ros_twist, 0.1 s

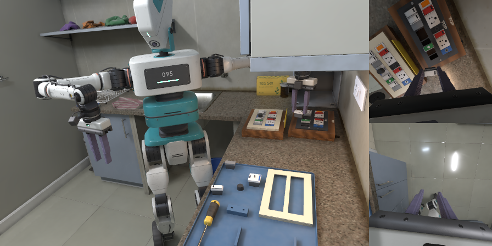R 419 -301 174, 0 0 -100, -61 -79 0, 46. L 177 634 138, 1 -1 -100, 80 60 0, 44. Base. Camera 1340 -58 666, -92 8 -39, 14 98 -11

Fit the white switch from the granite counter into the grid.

right_twist: {linear: {x: 0.000, y: 0.000, z: 0.000}, angular: {x: 0.00, y: 0.00, z: 0.00}}
right_gripper: {position: 0.046}
left_twist: {linear: {x: -0.179, y: 0.217, z: 0.006}, angular: {x: 0.01, y: -0.01, z: 0.92}}
left_gripper: {position: 0.034}
cmd_vel: {linear: {x: 0.000, y: 0.000}, angular: {z: 0.00}}
